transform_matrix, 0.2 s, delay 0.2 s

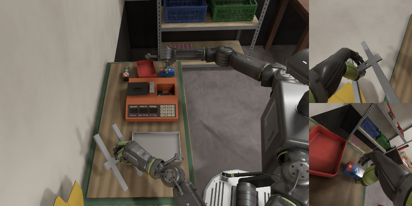R 611 -473 66, -5 -8 -100, 16 -98 8, 48, tips 15 15 125, 23 78 125, 6 78 125, -10 40 66, -21 39 59. L 616 249 245, 76 4 -65, -57 50 -65, 19, tips 15 -30 124, 24 -64 125, 6 -64 125, -10 -43 56, -22 -42 51. Base. Camera 364 626 1012, 19 -64 -75, -96 -26 -3
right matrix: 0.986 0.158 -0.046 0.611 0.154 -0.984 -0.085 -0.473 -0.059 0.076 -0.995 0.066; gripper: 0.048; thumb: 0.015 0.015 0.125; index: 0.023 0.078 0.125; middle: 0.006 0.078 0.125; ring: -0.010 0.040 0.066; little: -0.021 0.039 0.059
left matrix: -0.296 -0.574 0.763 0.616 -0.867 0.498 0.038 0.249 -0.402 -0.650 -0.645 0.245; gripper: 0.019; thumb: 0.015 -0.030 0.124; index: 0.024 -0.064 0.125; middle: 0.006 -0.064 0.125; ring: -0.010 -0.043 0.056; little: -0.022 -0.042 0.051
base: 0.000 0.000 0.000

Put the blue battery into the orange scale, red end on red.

right matrix: 0.986 0.162 -0.048 0.611 0.158 -0.984 -0.085 -0.474 -0.061 0.076 -0.995 0.055
left matrix: -0.296 -0.574 0.764 0.615 -0.866 0.498 0.039 0.249 -0.402 -0.650 -0.644 0.245; gripper: 0.004; thumb: 0.016 -0.050 0.118; index: 0.022 -0.055 0.123; middle: 0.006 -0.055 0.121; little: -0.021 -0.041 0.052
